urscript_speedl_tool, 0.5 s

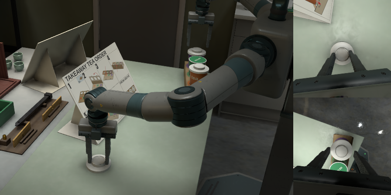R 305 719 1839, 0 100 0, 100 0 -7, 89. L -133 889 1073, 0 100 1, 100 0 -6, 52. Base. Camera 1712, 2 50 87, 100 -5 0

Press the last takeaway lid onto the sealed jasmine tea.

speedl(in_tool([0.115, 0.023, -0.142, 0.00, 0.01, -0.02]), a=5) # right
rq_move(31) # right
speedl(in_tool([0.002, 0.001, -0.013, 0.01, -0.01, 0.00]), a=5) # left
rq_move(157) # left
set_base([0.000, 0.000, 0.000])
